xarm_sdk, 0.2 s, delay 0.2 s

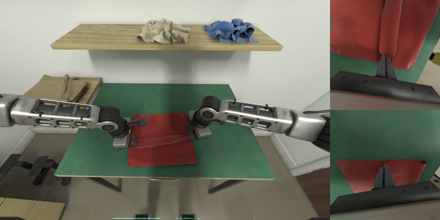R 391 -117 844, 6 13 -99, -96 -26 -10, 2. L 359 142 841, 11 -14 -98, -99 -2 -10, 2. Base. Head 0 50. Camera 117 0 1350, 64 0 -77, 0 -100 0
right.set_servo_cartesian([391.3, -117.1, 844.1, -174.5, 6.5, -74.0])
right.set_gripper_position(18)
left.set_servo_cartesian([359.3, 142.0, 841.4, -174.0, -8.2, -89.6])
left.set_gripper_position(14)
base.move(0.0, 0.0, 0.0)
head.move(0.1, 50.0)

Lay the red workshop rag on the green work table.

right.set_servo_cartesian([400.1, -116.8, 829.2, -172.5, 5.9, -73.7])
right.set_gripper_position(14)
left.set_servo_cartesian([367.2, 142.0, 829.0, -171.9, -8.3, -89.5])
left.set_gripper_position(0)
